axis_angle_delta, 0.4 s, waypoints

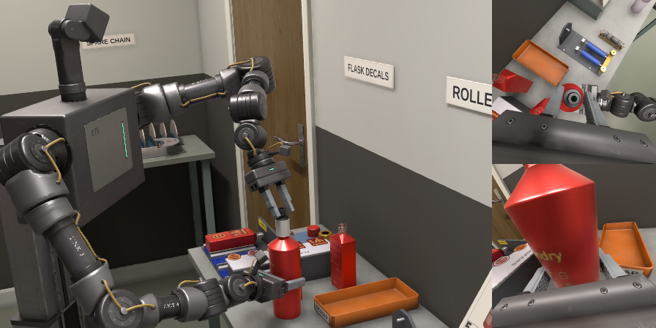R 550 107 977, 49 85 -20, 87 -50 0, 77. L 548 96 1170, 43 -29 -85, -56 -83 0, 38. Base. Camera 911 -1372 1738, -28 92 -28, 96 27 -7

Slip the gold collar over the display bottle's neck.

right position: -0.1 0.0 0.0; rotation: -0.77 0.53 -0.35 0.2; gripper: 7.0
left position: -0.3 0.1 0.2; rotation: 0.04 -0.54 0.84 0.3
